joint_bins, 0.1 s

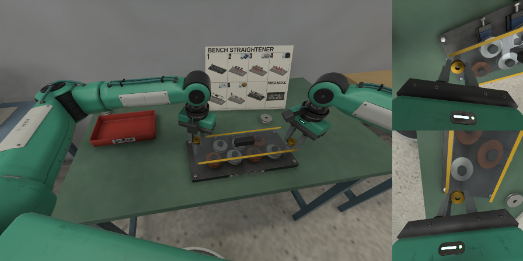R joints 89 51 -87 109 90 -92 -71, 554 -249 98, 0 0 -100, 78 62 0, 29. L joints 84 32 -81 114 87 -97 70, 496 82 98, 0 0 -100, -19 -98 0, 29. Torso joints 590. Camera 135 15 531, 68 13 -72, 19 -98 0

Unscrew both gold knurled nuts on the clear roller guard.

132 128 125 127 131 128 85 56 130 128 128 128 130 128 171 56 125
